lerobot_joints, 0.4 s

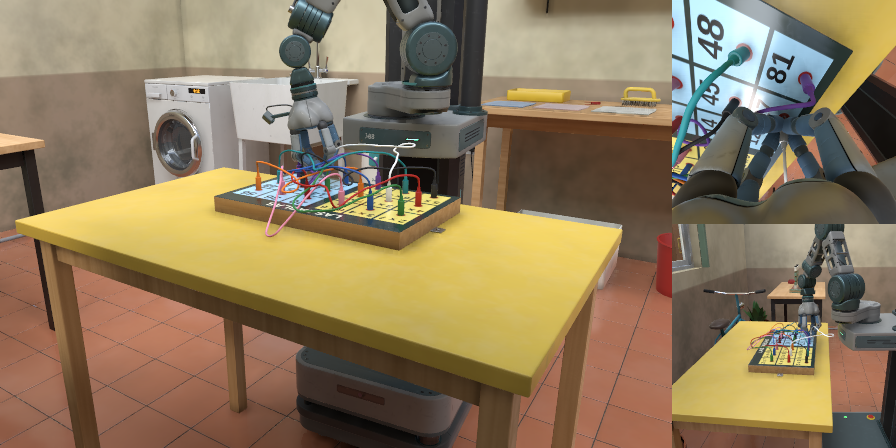R joints -47 108 21 132 -4 39 149, 304 -80 64, -5 20 -98, -87 47 14, 10, tips 0 -11 154, 8 0 152, 0 18 157, -17 0 157. Torso joints 573. Base. Camera 1447 555 349, -84 -44 -31, -46 89 -1
{"j1.pos": -46.6, "j2.pos": 107.8, "j3.pos": 20.8, "j4.pos": 131.6, "j5.pos": -3.5, "j6.pos": 39.2, "j7.pos": 149.5, "grip.pos": 6, "thumb_x.pos": 0.0, "thumb_y.pos": -11.4, "thumb_z.pos": 154.2, "index_x.pos": 8.3, "index_y.pos": 0.0, "index_z.pos": 152.4, "middle_x.pos": 0.0, "middle_y.pos": 17.5, "middle_z.pos": 156.8, "ring_x.pos": -17.4, "ring_y.pos": 0.0, "ring_z.pos": 156.5, "t1.pos": 573.1, "forward.pos": 0.0, "left.pos": 0.0, "turn_left.pos": 0.0}

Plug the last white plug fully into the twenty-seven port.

{"j1.pos": -49.4, "j2.pos": 108.9, "j3.pos": 18.6, "j4.pos": 134.2, "j5.pos": -2.5, "j6.pos": 34.3, "j7.pos": 150.3, "grip.pos": 0, "thumb_x.pos": 0.0, "thumb_y.pos": -6.6, "thumb_z.pos": 151.8, "index_x.pos": 1.2, "index_y.pos": 0.0, "index_z.pos": 148.4, "middle_x.pos": 0.0, "middle_y.pos": 0.9, "middle_z.pos": 148.3, "ring_x.pos": 0.2, "ring_y.pos": 0.0, "ring_z.pos": 147.6, "t1.pos": 573.0, "forward.pos": 0.0, "left.pos": 0.0, "turn_left.pos": 0.0}
